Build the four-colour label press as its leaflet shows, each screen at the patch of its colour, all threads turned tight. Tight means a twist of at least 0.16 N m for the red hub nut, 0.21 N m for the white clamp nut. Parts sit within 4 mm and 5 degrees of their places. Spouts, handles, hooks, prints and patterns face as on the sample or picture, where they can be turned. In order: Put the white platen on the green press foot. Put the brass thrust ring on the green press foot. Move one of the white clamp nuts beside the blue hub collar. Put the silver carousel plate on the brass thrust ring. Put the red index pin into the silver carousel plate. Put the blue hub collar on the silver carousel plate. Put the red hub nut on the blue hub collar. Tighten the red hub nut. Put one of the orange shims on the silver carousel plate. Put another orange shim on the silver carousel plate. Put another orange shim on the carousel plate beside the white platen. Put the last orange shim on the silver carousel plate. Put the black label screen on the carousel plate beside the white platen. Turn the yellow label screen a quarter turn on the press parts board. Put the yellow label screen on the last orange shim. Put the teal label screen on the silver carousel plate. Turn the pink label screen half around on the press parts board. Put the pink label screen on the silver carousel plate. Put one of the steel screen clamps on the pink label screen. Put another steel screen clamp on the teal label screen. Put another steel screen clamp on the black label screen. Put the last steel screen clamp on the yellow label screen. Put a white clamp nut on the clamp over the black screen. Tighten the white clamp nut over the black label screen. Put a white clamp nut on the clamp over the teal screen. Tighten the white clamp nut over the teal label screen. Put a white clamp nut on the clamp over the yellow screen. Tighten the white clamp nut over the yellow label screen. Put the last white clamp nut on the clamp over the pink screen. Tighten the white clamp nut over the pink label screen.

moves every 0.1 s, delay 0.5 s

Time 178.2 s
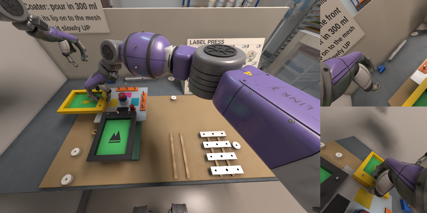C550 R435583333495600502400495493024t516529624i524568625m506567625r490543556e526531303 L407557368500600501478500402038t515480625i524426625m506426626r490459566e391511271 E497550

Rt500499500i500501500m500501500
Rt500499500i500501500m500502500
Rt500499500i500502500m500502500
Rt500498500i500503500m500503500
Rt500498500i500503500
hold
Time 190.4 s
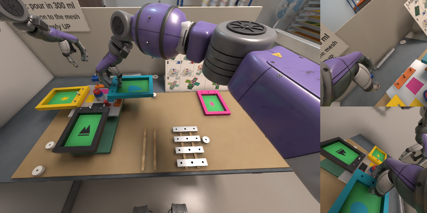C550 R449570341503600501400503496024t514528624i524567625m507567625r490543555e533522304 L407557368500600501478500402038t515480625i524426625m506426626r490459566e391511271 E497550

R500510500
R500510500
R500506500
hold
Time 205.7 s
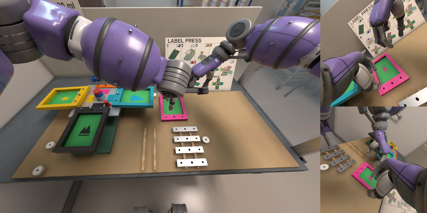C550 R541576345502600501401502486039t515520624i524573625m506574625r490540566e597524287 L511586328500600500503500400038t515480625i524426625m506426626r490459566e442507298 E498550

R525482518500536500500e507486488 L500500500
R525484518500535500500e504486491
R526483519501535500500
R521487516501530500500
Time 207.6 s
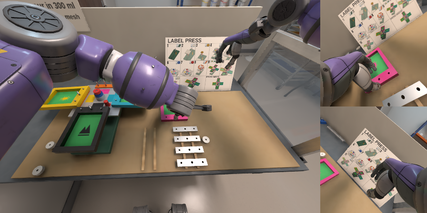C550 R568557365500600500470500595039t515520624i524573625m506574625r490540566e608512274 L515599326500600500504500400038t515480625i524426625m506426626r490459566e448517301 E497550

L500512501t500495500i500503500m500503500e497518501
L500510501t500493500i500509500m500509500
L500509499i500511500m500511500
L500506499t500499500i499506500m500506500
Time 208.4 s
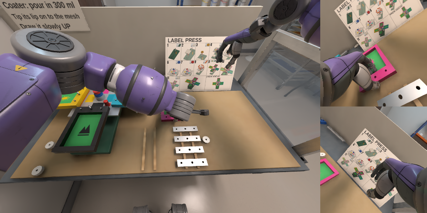C550 R568557364500600500470500595039t515520624i524573625m506574625r490540566e608512274 L515606326500600500505500400028t515475625i524432626m506432626r490459566e448525301 E498550

L500500500i498516495r500500497
Lr500500497
Lr500500497
Lr500500497
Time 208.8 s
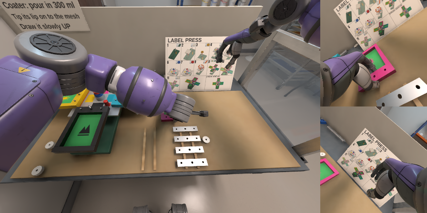C550 R568557364500600500470500595039t515520624i524573625m506574625r490540566e608512274 L515607326501600500505500400025t515473624i523433626m506433625r490459565e448526301 E497550

hold
L500498500r500499497
L500488500
L500475500
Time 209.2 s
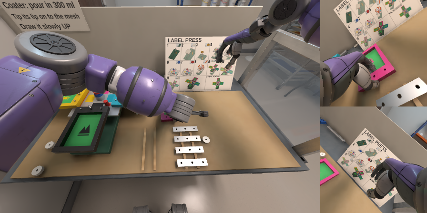C550 R568557364500600500470500595039t515520624i524573625m506574625r490540566e608512274 L515607326501600500505500400024t515473624i523434625m506433625r490459561e448526301 E497550

L500461500r500499499e494474498
L499449501e493466496
L494445503e486465495
L486449506e479468492
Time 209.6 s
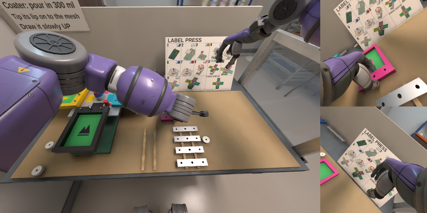C550 R568557364500600500470500595039t515520624i524573625m506574625r490540566e608512274 L515606326500600500505500400024t515473624i523434625m506433625r490459557e448526301 E497550

L473458510
L463464515
L455473519501501500500
L451481520e455491483
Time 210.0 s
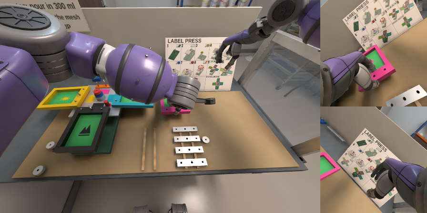C550 R568558365500600500470500595039t515520624i524573625m506574625r490540566e608512274 L515590327501600500505500400024t515472624i523433626m506433626r490458556e445518301 E498550

L450486520e456494481
L450490520501500500500e459498480
L449494520
L449494521502500500500
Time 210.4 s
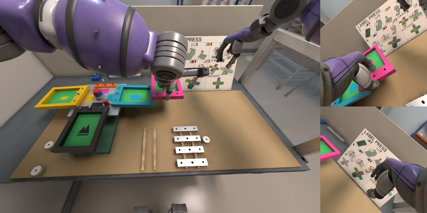C550 R568556364500600500470500595039t515520624i524573625m506574625r490540566e608511274 L503571331501600500505500400024t515472624i523433626m506433626r490458556e433505296 E497550

L447496522
L447498522e471507479
L448499521e475507480
L449500521502500500500e479507482
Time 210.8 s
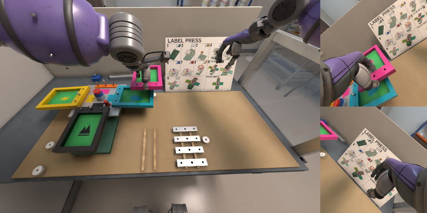C550 R568557365500600500470500595039t515520624i524573625m506574625r490540566e608512274 L481567340501600501504501400024t515472624i523433626m506433626r490458556e414504289 E497550

L448502521e481509483
L449503520e485508486
L453506518e489509490
L459506517e492509493
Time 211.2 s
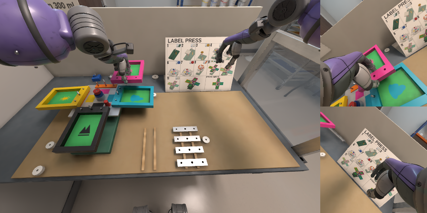C550 R568557365500600500470500595039t515520624i524573625m506574625r490540566e608512274 L459566349501600502504502400024t515472624i523433626m506433626r490458556e400508280 E498550

L471509512501500501500t502472490m500516493r500499500e495508496
L484507507e497504497
L494505502
hold
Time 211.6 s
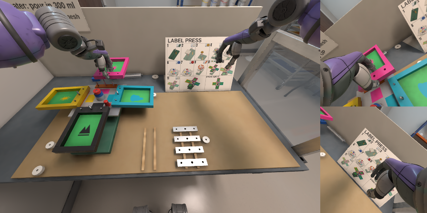C550 R568557365500600500470500595039t515520624i524573625m506574625r490540566e608512274 L438566358501600503504503400024t515472624i523433626m506433626r490458556e392511273 E497550

hold
hold
L501503500501499499500
L501507500
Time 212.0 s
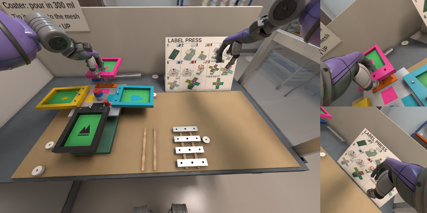C550 R568557364500600500470500595039t515520624i524573625m506574625r490540566e608512274 L427570362500600504504504400024t514472624i523433626m507433626r490457556e390514271 E498550

L500510500
L500510500
L500510500
L500510500
L500506500
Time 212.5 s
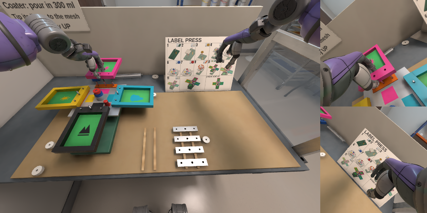C550 R568557364500600500470500595039t515520624i524573625m506574625r490540566e608512274 L427570362501600504504504400024t514472624i523434626m507433626r490457556e390514271 E498550

hold
hold
hold
L500503500
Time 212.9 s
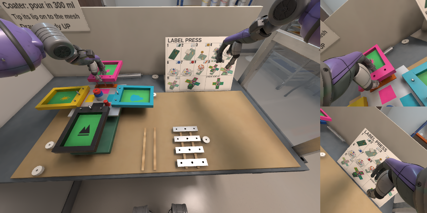C550 R568557364500600500470500595039t515520624i524573625m506574625r490540566e608512274 L427575362501600504505504400024t514472624i523434626m507433626r490457556e389516271 E497550

L500507500
L500511500500499501500
L500513500
L500511500
L500509500
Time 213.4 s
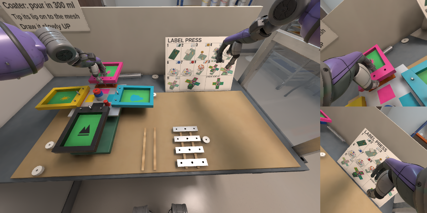C550 R568557364500600500470500595039t515520624i524573625m506574625r490540566e608512274 L427576362501600505505505400024t514472624i523434626m507433626r490457556e389517271 E497550

hold
L500501500
L500500500
hold
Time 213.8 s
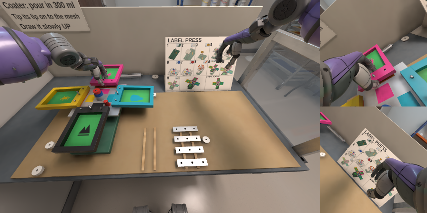C550 R568557364500600500470500595039t515520624i524573625m506574625r490540566e608512274 L427580362500600504505504400024t514472624i523434626m507433626r490457556e390518272 E498550

Lt503479493i499512496m499513495
Lt501493498i500504499m499504498
Lt500501500i500499500m500499500
Lt500501500
Lt500501500i499498500m500499500
Lt500502500i500498500m500498500
Lt500505500i500496500m500495500r500501501
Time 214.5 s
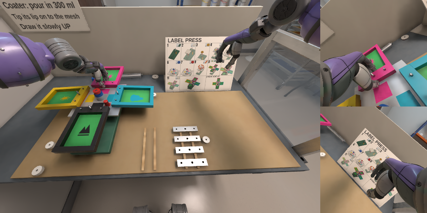C550 R568557364500600500470500595039t515520624i524573625m506574625r490540566e608512274 L427583362500600504505504400024t514472624i524434626m507433626r490457556e390519272 E497550

Lt500504500i500497500m500497500r500502505
Lt500502500r500503507
Lr500502506
L500498500m500501499r500501505
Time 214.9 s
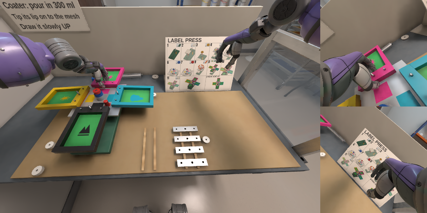C550 R568557364500600500470500595039t515520624i524573625m506574625r490540566e608512274 L427583362500600505505505400029t514475624i524431626m507431626r490457556e390519272 E497550

L500488500e499492499
L502477499t501497501i500503500m499502500r500500502e500487497
L511473494t501495499i500504499m499503499
L522475488t500498500i500502500m500502500
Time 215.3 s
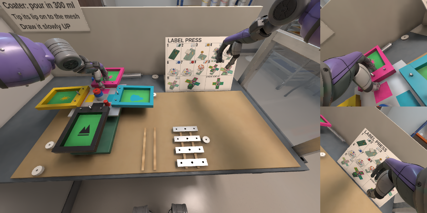C550 R568557364500600500470500595039t515520624i524573625m506574625r490540566e608512274 L427583362500600505505505400036t514479624i523428626m507427626r490459561e390519272 E497550

L536481481
L546489476499500500500
L550495474e513490512
L552499473499501500500e515490514
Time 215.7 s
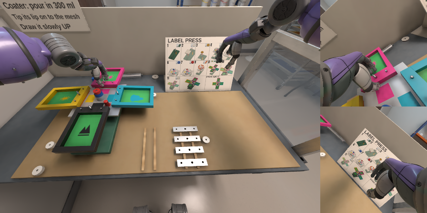C550 R568557365500600500470500595039t515520624i524573625m506574625r490540566e608512274 L427579362500600505505505400035t515478624i523428626m507429625r490460566e390517272 E498550

L552502473e518493517
L551504474e521493519
L551506473498500500500
R500500500 L550507473
